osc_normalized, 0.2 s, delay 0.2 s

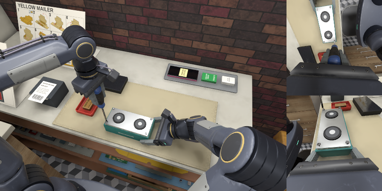R 412 -36 826, -3 81 -58, 100 4 0, 90. L 376 122 1026, -1 0 -100, -98 17 1, 29. Base. Camera 69 -184 1542, 56 25 -79, 37 -93 -4

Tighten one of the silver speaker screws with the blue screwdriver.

[0.000, 0.000, 0.000, 0.000, 0.000, 0.000, -0.45, 0.001, -0.001, -0.030, -0.001, 0.006, 0.017, 1.00, 0.000, 0.000, 0.000]
